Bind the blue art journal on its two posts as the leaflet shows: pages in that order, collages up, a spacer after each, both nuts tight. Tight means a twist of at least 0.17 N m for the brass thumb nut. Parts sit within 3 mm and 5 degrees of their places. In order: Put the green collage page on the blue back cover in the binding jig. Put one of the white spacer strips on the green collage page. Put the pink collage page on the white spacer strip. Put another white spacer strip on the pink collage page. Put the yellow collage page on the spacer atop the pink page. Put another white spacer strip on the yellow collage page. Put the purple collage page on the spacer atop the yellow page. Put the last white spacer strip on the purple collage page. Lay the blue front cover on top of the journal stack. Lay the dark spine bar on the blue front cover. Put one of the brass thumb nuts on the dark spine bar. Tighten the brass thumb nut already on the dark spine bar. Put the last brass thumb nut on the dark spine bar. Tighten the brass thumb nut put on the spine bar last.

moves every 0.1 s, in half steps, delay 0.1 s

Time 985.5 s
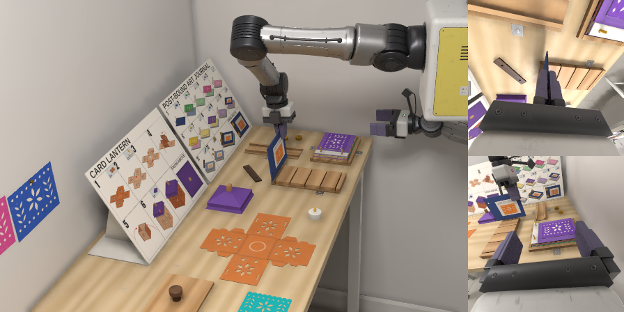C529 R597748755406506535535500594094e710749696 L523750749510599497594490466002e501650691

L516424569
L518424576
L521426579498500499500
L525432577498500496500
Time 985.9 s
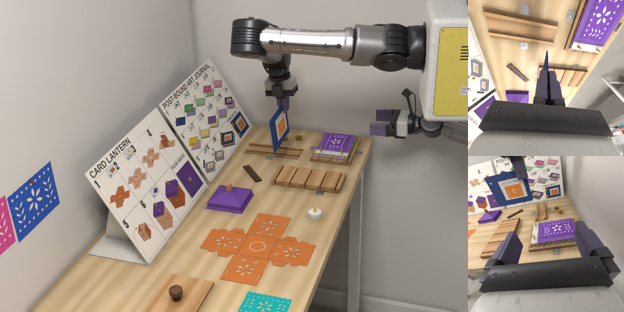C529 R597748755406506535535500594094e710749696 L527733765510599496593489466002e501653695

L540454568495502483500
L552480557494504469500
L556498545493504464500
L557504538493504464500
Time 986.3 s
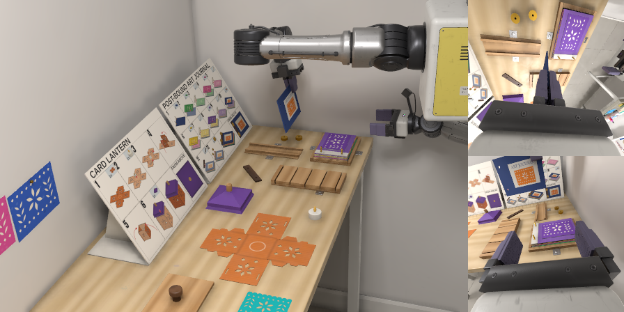C529 R597748755407506535535500594094e710749696 L537727778529595492589470465002e503663705

L556506535493504464500
L555506537492504462500
L554506535492504462500
L552510531492504462500
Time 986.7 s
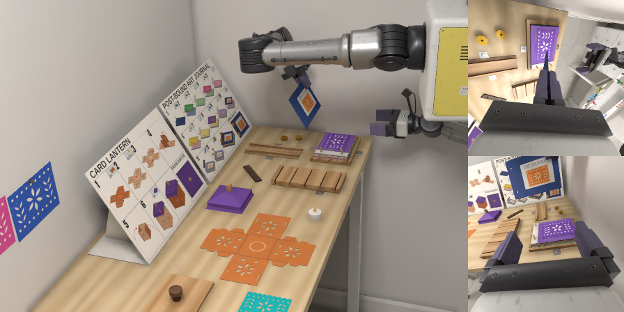C529 R597748755406506535535500594094e710749696 L549728786554583485575444465002e507672715

L546518522492504462500
L540526514493504464500
L532534505493504464500e518534522
L525542497490504464500
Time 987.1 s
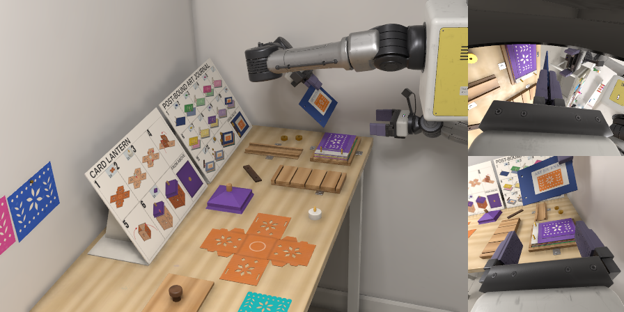C529 R597748755406506535535500594094e710749696 L558733789574563478555424467002e511681721

L522544495490504464500
L523548490492504462500
L523548490493504464500
L520546491492504465500
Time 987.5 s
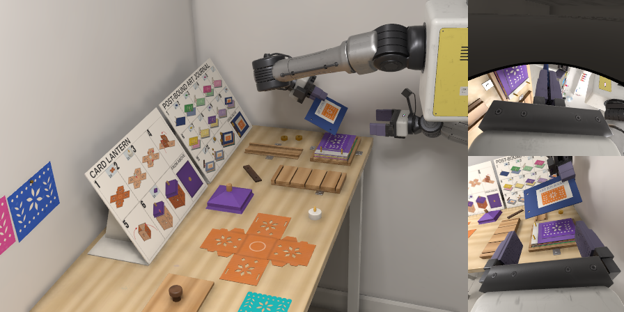C529 R597748755406506535535500594094e710749696 L563743787588539473531410471002e517693725

L519544492492504462500
L521544494492504462500
L519544492492504468500
L515540494494504472500
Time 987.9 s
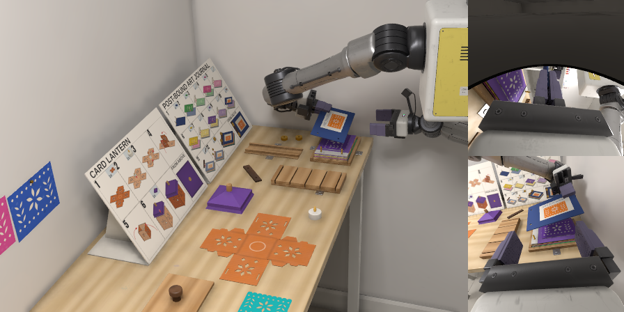C529 R597748755406506535535500594094e710749695 L567753786594512468505403476002e527706730

L510534498497502482500
L506528499498502493500
L500516500
hold
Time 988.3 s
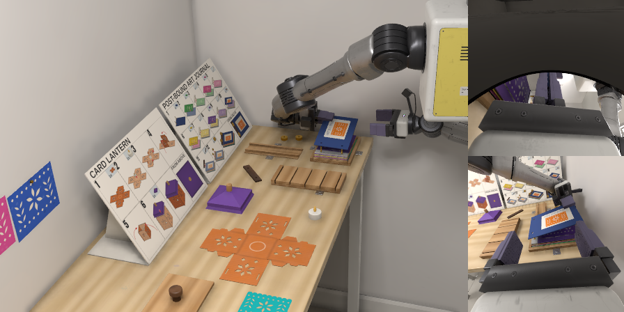C529 R597748755406506535535500594094e710749695 L569759785594504467496403478002e535712733

L500500500500500500500
hold
hold
L498504499
L498508499
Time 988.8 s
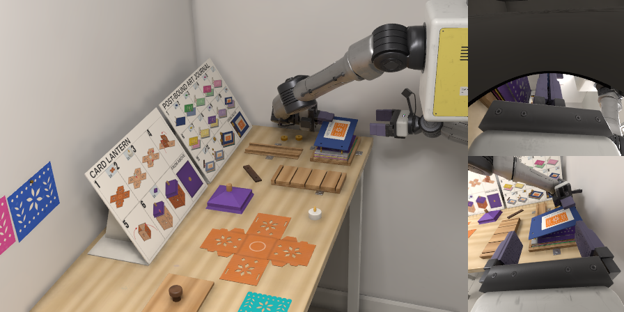C529 R597748755406506535535500594094e710749696 L569759785594504467496403478002e535712733

L498510499
L500508500
L500510500
L500512500
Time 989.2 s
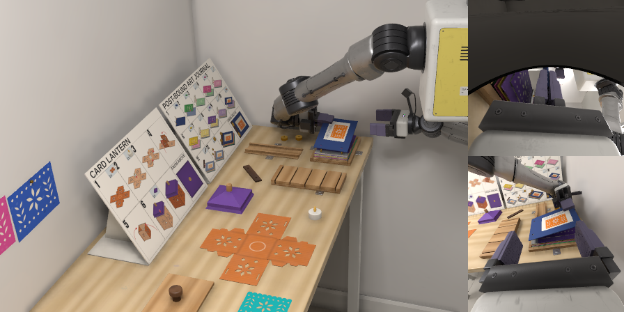C529 R597748755406506535535500594094e710749696 L568761785594503467496403478002e537714734

L500514500
L500514500
L500510500
hold
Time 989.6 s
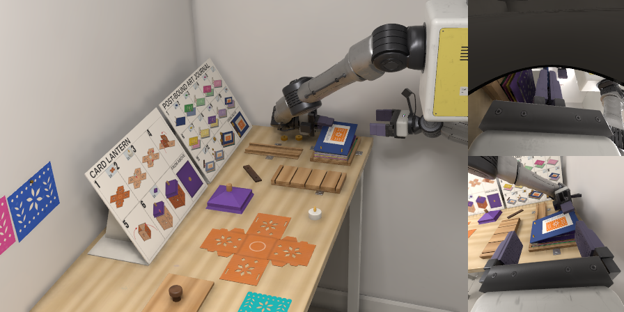C529 R597748755406506535535500594094e710749696 L568764785594504467496403478002e539715736

hold
hold
L500498500500500500540
L500498500500500500540
L500500500500500500540
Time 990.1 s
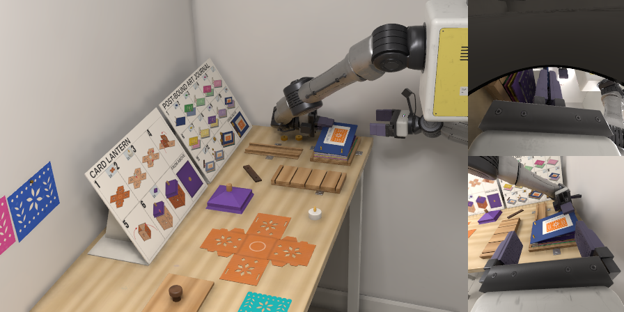C529 R597748755406506535535500594094e710749696 L568764785594504467496403477002e539715735

L500500500500500500540
L500500500500500500535
hold
hold
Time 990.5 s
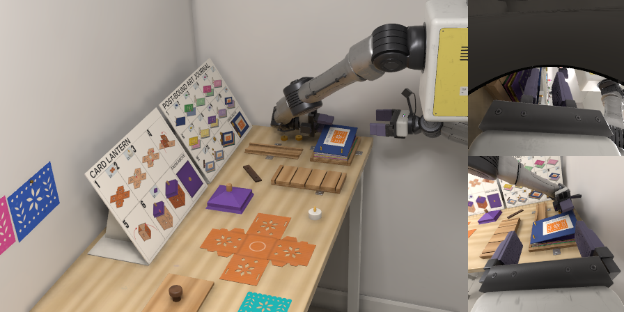C529 R597748755406506535535500594094e710749696 L568764785594504467496403477035e539715735

hold
hold
hold
L496500502502500504500
L486500504504500511500
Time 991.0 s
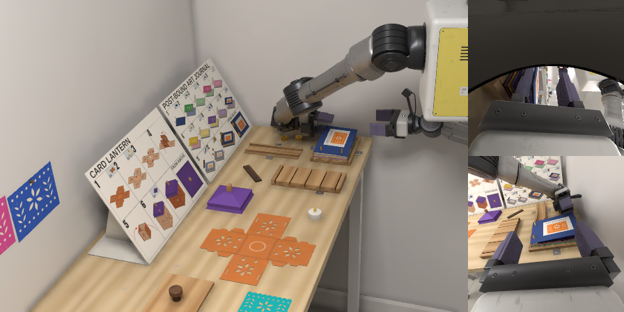C529 R597748755406506535535500594094e710749696 L568764785594504467496403477043e539715735

L472500509506500521500
L463500511510500529500
L464492510512500536500e452456487
L475478506512500536500e439442477
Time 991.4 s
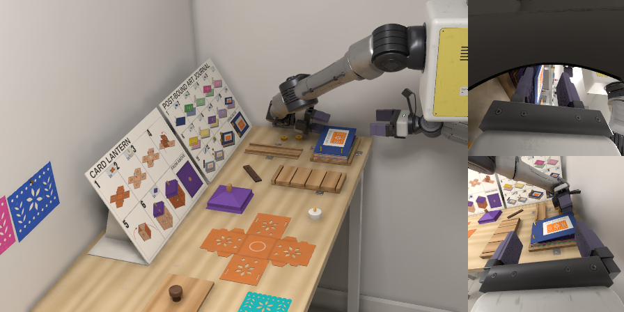C529 R597748755406506535535500594094e710749696 L562764787592522468513405471043e532708734

L483466502514500534500
L486460502515502535500
L482468493516508528497
L474484484519520518500
